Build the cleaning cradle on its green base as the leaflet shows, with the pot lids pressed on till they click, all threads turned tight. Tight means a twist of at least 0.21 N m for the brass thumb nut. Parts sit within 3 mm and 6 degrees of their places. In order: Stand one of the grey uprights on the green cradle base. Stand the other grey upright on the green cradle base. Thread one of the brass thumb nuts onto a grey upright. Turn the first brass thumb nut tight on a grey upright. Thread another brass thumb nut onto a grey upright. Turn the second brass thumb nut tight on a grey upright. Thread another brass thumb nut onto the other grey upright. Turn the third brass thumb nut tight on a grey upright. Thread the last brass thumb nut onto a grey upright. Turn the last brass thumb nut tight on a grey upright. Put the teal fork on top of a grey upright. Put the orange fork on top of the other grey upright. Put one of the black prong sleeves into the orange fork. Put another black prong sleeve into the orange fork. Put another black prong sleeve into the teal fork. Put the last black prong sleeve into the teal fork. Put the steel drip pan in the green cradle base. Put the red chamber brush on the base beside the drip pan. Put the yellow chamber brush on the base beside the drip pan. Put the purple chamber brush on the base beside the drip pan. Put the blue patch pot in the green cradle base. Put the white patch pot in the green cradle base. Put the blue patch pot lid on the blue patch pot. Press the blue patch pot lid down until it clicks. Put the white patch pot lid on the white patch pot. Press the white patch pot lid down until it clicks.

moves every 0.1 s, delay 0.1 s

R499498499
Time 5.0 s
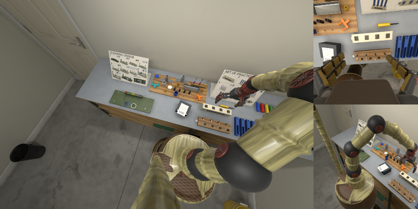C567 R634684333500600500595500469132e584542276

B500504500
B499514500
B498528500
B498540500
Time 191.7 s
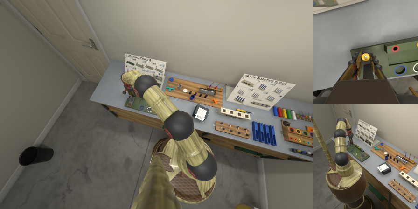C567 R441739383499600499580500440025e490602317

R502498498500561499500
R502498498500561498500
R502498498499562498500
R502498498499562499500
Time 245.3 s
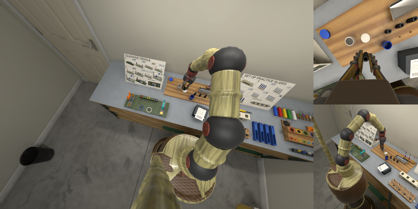C567 R563713388501600500579500439018e555566317

R434484491500495501500
R434484491500494501500
R434484491500494501500
R434485492500494501500
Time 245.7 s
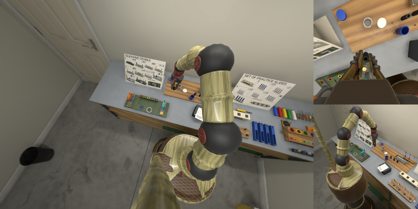C567 R540708385501600501583500445018e545562313

R434485492499494501500
R433485492499494501500
R433485492500495501500
R434485491500495501500
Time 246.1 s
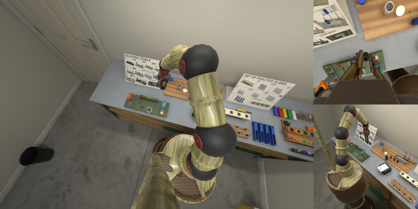C567 R513702383501600500588499452018e532560310

R434484491500494501500
R434485491500494501500
R433485492500494501500
R434485492500494501500
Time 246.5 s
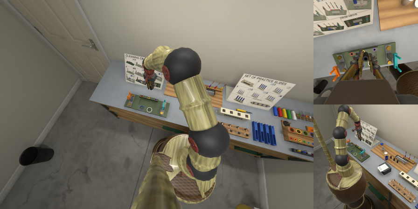C567 R486697380501600500591499459018e519560306

R434485492500494501500
R434485492500494502500
R435488491500494501500
R443496492500495501500
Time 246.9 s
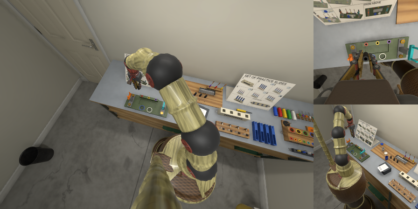C567 R459691377500600500594500467018e507563304

R453506493500496501500
R471516496
R486520498
R498518498
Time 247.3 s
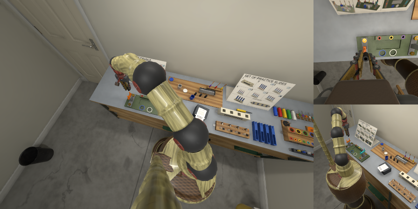C567 R439695375500600500596499473018e496572305

R501512498501499501500
R502505498
hold
hold
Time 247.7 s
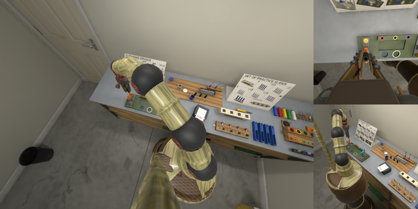C567 R438700374499600500596501473018e495573305

hold
R502503500
R503507501499500500500
R503510500
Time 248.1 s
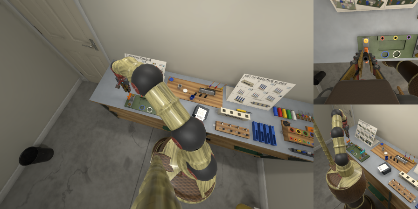C567 R438700375500600500596501474018e495574306

R501510500
R501514499
R501517498
R501517498
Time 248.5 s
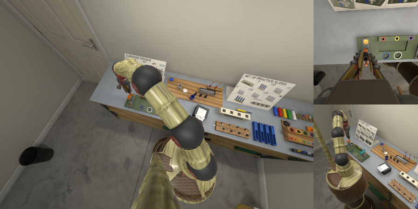C567 R438706375500600499596500474018e494577307

R501514499
R501508499
hold
hold
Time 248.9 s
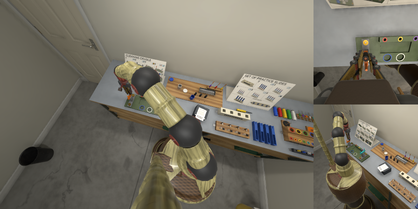C567 R438712375500600499596500474018e493581309

R501500498500500500517
hold
hold
hold
hold
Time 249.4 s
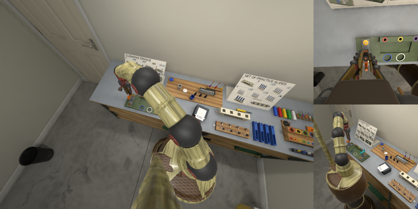C567 R438712376499600499596500474018e492581309

hold
R501496498
hold
R503487498
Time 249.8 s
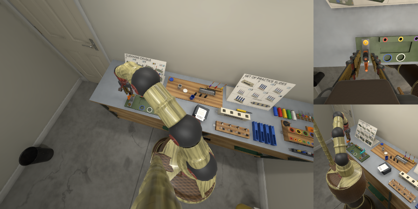C567 R438712375500600499596500474035e493581309

R506470499
R516456501
R531455501
R547465502
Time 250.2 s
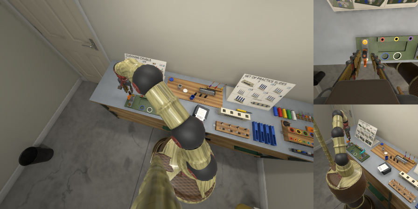C567 R441703375499600499596500474035e497574306

R559477503
R566491504
R568500504
R568505504500500499500
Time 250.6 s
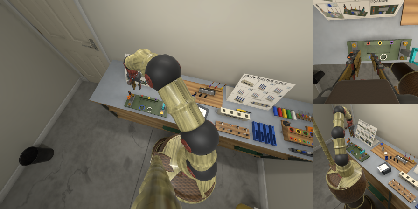C567 R466693378499600499596501474035e512561305

R569506504
R569506503
R569507503
R569506504
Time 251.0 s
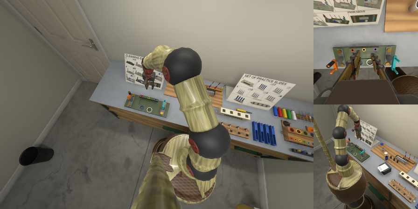C567 R494696379499600499596501474035e525558306

R569506504
R569506504
R568507503501501499500
R568507504
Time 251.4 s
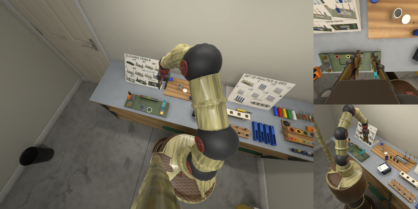C567 R518699381499600499596501474035e535557307

R568506504
R569506504500500499500
R569507504
R569507504
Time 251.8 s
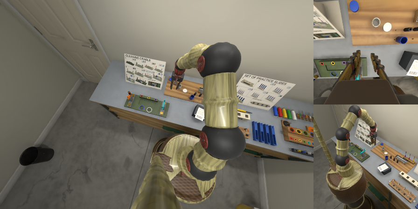C567 R545703383499600500596501473035e549558310

R569507505
R568507505
R568508505
R567514504
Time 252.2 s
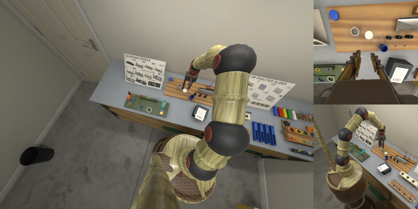C567 R576707385499600499596501473035e566563313

R564521504
R553530503
R538536502
R522535500
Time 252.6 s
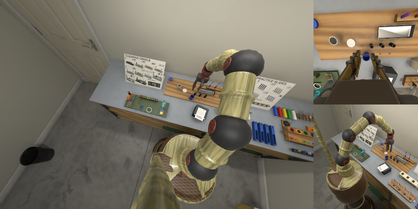C567 R600717387499600499596501473035e578574319

R509527500
R501516500
R499506499
hold
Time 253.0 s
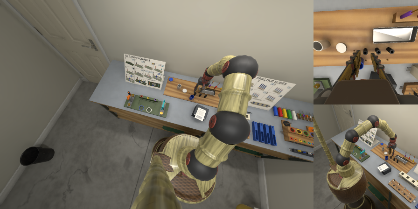C567 R604727387499600499596500473035e580579321

hold
R500499499
R500506499
R500517498
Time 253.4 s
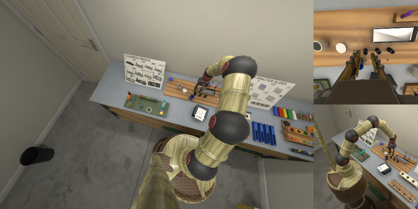C567 R604727387500600500596500473035e580580321

R500526497501500500475
R500528499501500500500
R500521499
R500510499
